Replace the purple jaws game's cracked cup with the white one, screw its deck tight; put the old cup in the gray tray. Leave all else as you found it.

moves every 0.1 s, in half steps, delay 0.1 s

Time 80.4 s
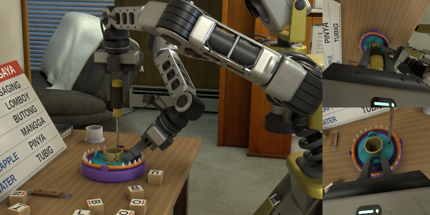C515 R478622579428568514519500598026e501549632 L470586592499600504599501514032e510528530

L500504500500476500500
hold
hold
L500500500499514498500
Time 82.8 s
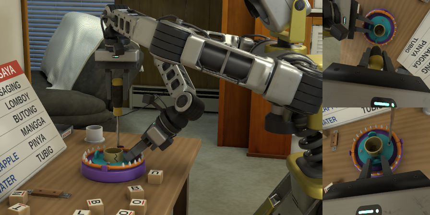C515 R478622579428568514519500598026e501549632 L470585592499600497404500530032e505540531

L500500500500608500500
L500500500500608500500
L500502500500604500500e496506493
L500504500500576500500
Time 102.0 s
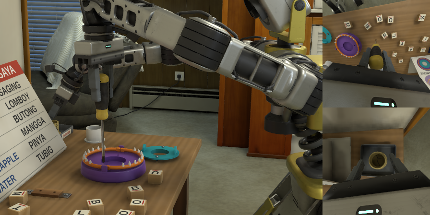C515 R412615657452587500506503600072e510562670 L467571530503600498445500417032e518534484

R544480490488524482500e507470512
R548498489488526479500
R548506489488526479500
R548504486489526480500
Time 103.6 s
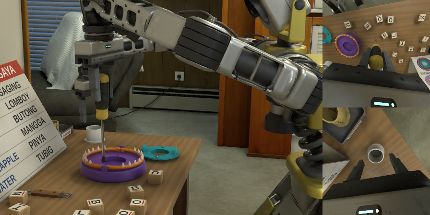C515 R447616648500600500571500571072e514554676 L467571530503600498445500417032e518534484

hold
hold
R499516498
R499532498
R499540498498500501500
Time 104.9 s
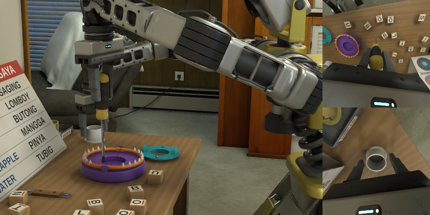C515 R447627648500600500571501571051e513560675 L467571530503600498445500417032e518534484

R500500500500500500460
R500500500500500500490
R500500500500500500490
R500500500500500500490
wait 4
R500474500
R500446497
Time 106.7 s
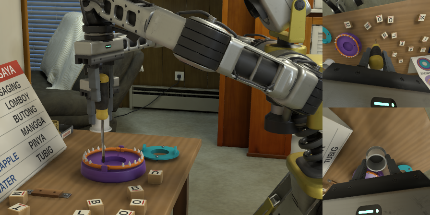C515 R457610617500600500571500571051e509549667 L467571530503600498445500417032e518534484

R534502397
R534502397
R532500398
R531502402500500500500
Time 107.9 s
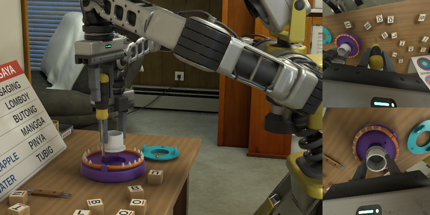C515 R469612581500600500571500571051e502549645 L468571530503600498445500417032e518534484

R498538501
R498526501
R500522500
R500522500
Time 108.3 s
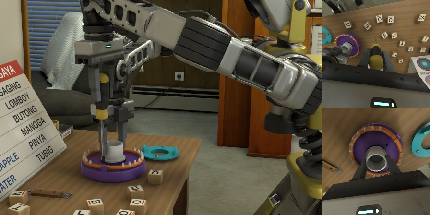C515 R468620581500600500571500571051e501553644 L467571530503600498445500417032e518534484

R500520500
R500518500
R500512500
hold
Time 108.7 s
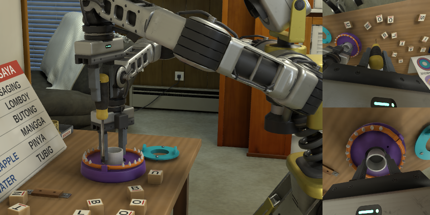C515 R468623581500600500571500571051e501555644 L467571530503600498445500417032e518534484

hold
R500500500500500500521
hold
hold
hold
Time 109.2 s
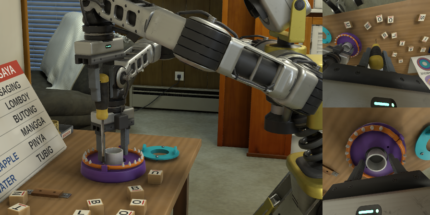C515 R468623581500600500571500571072e501555644 L467571530503600498445500417032e518534484

R500488500
R500466500
R509448508500484500500
R523440522500454500500
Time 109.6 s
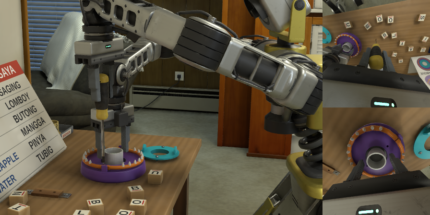C515 R469618581500600500570500572072e502551646 L467571530503600498445500417032e518534484

R535454536502430499500
R541480544502414499500
R547500547500406500536
R548504549499404498500e521500560
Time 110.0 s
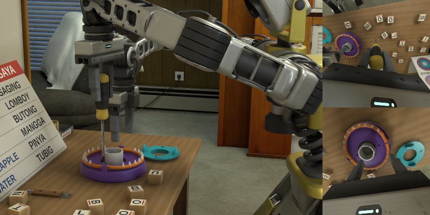C515 R477611589500600500521500598072e505549657 L467571530503600498445500417032e518534484

R548504549500402500500
R547502547500402500500
R547502547502404499500
R548504549502404499500
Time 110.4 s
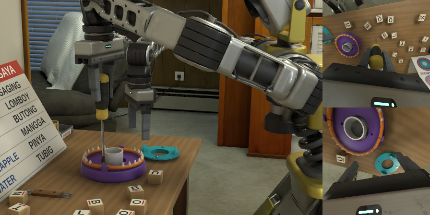C515 R487611600499600500449500586108e511550670 L467571530503600498445500417032e518534484

R548508549502404499500
R547512547502404499500e534506550
R538522536499424498500
R521532519499458498500
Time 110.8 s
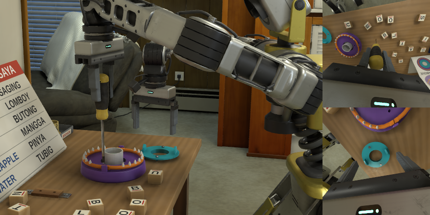C515 R498613610499600500405499531108e518552680 L467571530503600498445500417032e518534484

R508532509502484499500
R501516502
R500504500500500500500
R500500500
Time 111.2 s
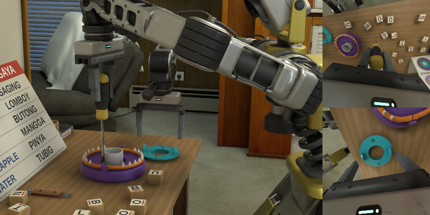C515 R499618612500600500402500519108e518555681 L467571530503600498445500417032e518534484

hold
R500506500
R500520500
R498532501
R498534501
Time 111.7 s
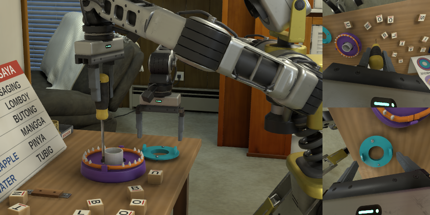C515 R499621612500600500402500519108e518557681 L467571530503600498445500417032e518534484

R500532500
R500526500
R501518502
hold
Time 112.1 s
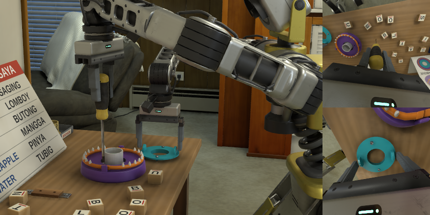C515 R499628612500600500402500519108e517559681 L467571530503600498445500417032e518534484

hold
R502500499500498500460
R500500500500498500460
R500500500500500500460
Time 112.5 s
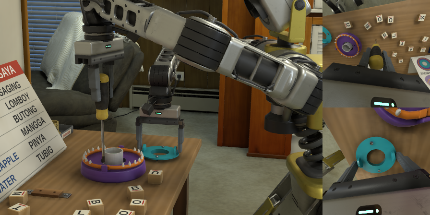C515 R499628612500600500402500518097e518560681 L467571530503600498445500417032e518534484

R500500500500502500490
R500500500500500500490
R500500500500500500490
hold
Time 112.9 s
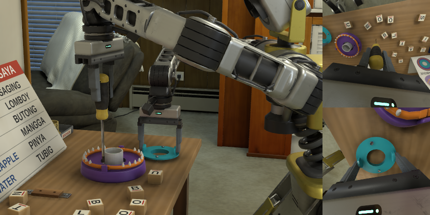C515 R499628612500600500402500519097e518560681 L467571530503600498445500417032e518534484

hold
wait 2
R500474500
R499444498
R494420492
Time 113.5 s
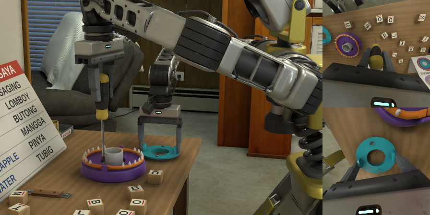C515 R499624612500600500402500519097e518557681 L467571530503600498445500417032e518534484

R482412481e493454485
R457440458e471464456
R436476436
R426496423
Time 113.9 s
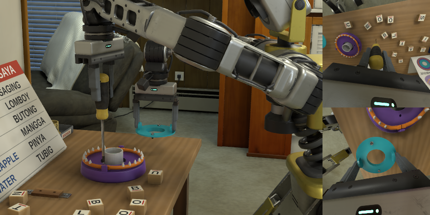C515 R493610606500600500402500519097e512550672 L468571530503600498445500417032e518534484

R425502422
R423504423
R426506426
R440504440
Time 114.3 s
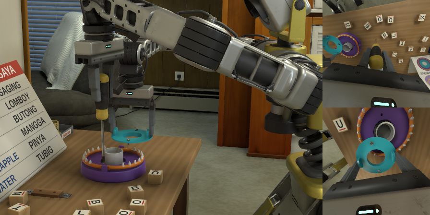C515 R474610587501600501402501519097e503552652 L467571530503600498445500417031e518534484

R460504458
R478502479
R492502494
hold
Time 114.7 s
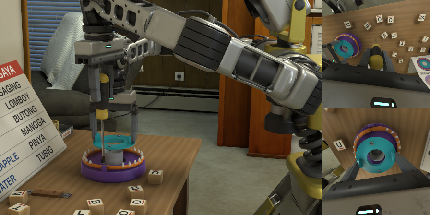C515 R469610581500600500402500519097e502552645 L467571530503600498445500417031e518534484

R500500500
R500502500
R498510501
R498520501
R498526501
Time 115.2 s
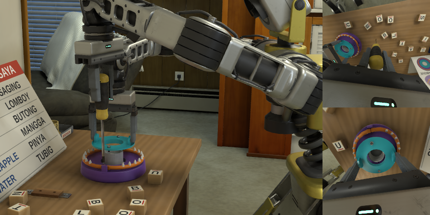C515 R468612581500600500402500519097e501554645 L467571530503600498445500417031e518534484

R500526500
R500526500
R500524500
R500514500
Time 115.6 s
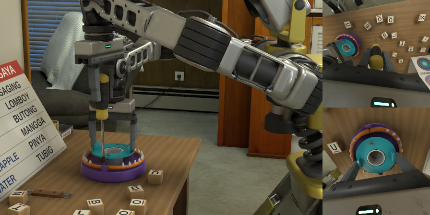C515 R468619581500600500402500519097e501557645 L467571530503600498445500417031e518534484

hold
hold
R501500502
R501504502
R500510500
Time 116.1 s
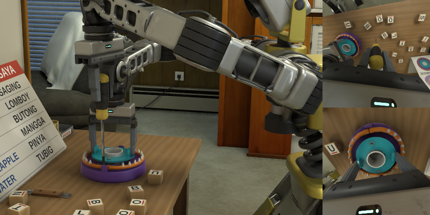C515 R468619581500600500402500519097e501557645 L467571530503600498445500417031e518534484

R500512500
R500514500
R500512500
R500508500
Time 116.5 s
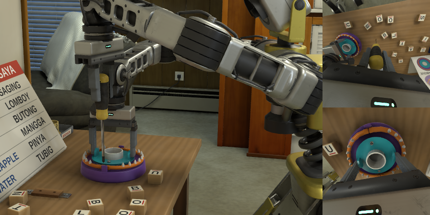C515 R468622581500600500402500519097e501558645 L467571530503600498445500417031e518534484

hold
hold
hold
R500500500500502500513
hold
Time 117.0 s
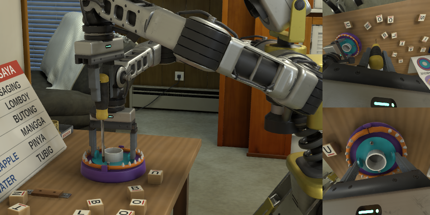C515 R468623581500600500402500520097e501559645 L467571530503600498445500417031e518534484

hold
hold
hold
hold
hold
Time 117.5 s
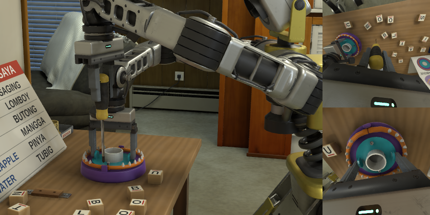C515 R468623581500600500402500520110e501559645 L467571530503600498445500417031e518534484

hold
R500486500
R500462500
R509446498499512506500
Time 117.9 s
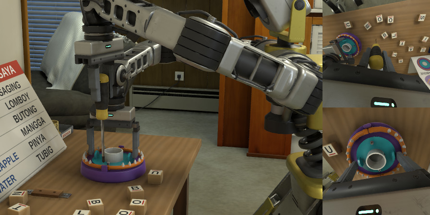C515 R468619581500600500402500520110e501557645 L467571530503600498445500417031e518534484

R525444495501532517500
R536458493500552528500e509450511
R545482491498566535500
R551498489492574540460
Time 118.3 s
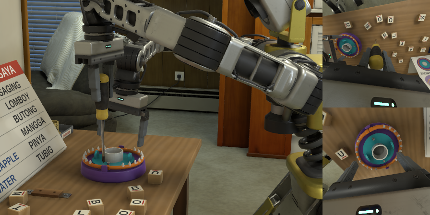C515 R476610580481598503417482553110e503547648 L468571530503600498445500417031e518534484

R551500489486574543460e500486484
R551498489480574542460e497494474 L499498506500498500500
R551498489474572544475e494500461 L499498521500492500500
R542502491469570547500e493504451 L499498540501482502500
